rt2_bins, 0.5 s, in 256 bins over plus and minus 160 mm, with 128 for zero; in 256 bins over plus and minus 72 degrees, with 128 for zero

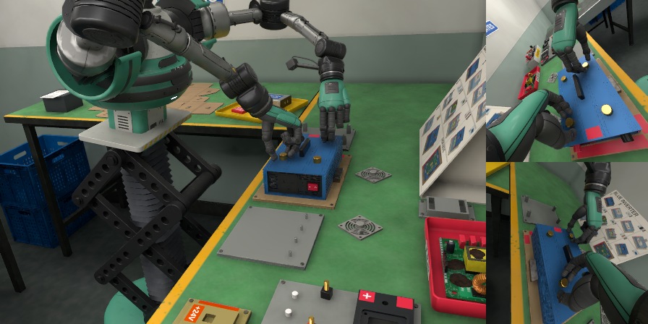R 402 -43 90, 0 -1 -100, 67 74 -1, 25, tips 15 26 124, 24 67 125, 6 65 124, -10 40 66, -21 40 59. L 483 97 90, 1 2 -100, -23 97 2, 27, tips 14 -26 125, 24 -68 125, 6 -67 125, -10 -40 66, -21 -40 59. Base. Camera 681 -937 492, -36 84 -41, 93 36 -8

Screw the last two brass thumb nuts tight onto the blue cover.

0 129 128 128 128 128 166 184 128 128 128 128 128 128 128 128 129 128 128 128 128 127 129 127 128 128 128 128 166 183 128 128 128 128 128 128 128 128 128 128 128 128 128 128 128 128 128 128
